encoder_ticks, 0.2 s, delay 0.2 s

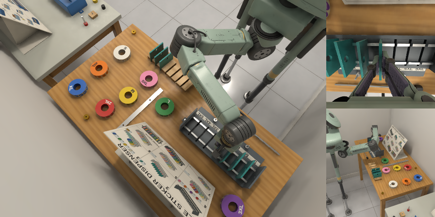R joints 37 109 -82 109 -69 89 73, 652 168 74, 1 3 -100, 1 -100 -2, 5. Torso joints 581. Base. Camera 896 109 904, -22 -26 -94, -70 72 -3
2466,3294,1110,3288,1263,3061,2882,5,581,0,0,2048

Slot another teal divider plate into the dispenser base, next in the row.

2458,3292,1099,3284,1259,3061,2884,0,581,0,0,2048
